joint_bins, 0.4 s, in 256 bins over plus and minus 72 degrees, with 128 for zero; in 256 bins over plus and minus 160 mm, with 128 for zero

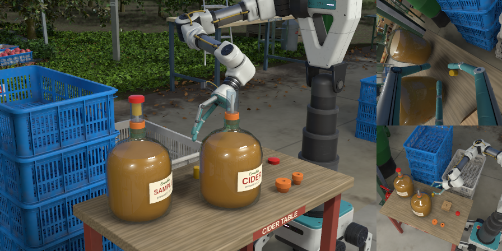R joints 74 40 -93 115 -157 73 84, 608 -70 135, 73 6 -68, -68 -5 -73, 54, tips 0 -33 199, 29 17 199, -29 17 199. Torso joints 351. Camera 1658 1058 691, -63 -71 -32, -75 66 0

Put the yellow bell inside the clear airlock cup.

124 127 128 124 123 126 129 78 128 128 128 128 128 128 128 128 128 128
